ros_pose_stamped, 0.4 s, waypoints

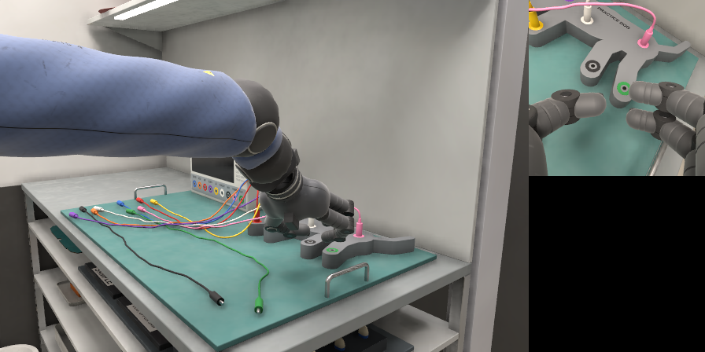R 894 124 981, 32 71 -63, 95 -27 18, 20, tips 0 -22 158, 15 21 160, -15 21 160. Base. Camera 853 -630 1230, -7 98 -19, 100 7 0
pose: {position: {x: 0.8938, y: 0.1241, z: 0.9806}, orientation: {x: -0.696, y: -0.576, z: -0.385, w: 0.188}}
gripper: {position: 0.0202}
thumb: {thumb_x: 0.0000, thumb_y: -0.0221, thumb_z: 0.1584}
index: {index_x: 0.0152, index_y: 0.0205, index_z: 0.1602}
middle: {middle_x: -0.0152, middle_y: 0.0207, middle_z: 0.1604}
base: {forward: 0.0000, left: 0.0000, turn_left: 0.000}

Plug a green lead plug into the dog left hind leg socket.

pose: {position: {x: 0.8285, y: 0.0347, z: 0.9637}, orientation: {x: -0.674, y: -0.719, z: -0.155, w: 0.071}}
gripper: {position: 0.0206}
thumb: {thumb_x: 0.0000, thumb_y: -0.0228, thumb_z: 0.1582}
index: {index_x: 0.0152, index_y: 0.0211, index_z: 0.1602}
middle: {middle_x: -0.0152, middle_y: 0.0211, middle_z: 0.1597}
base: {forward: 0.0001, left: -0.0001, turn_left: 0.000}
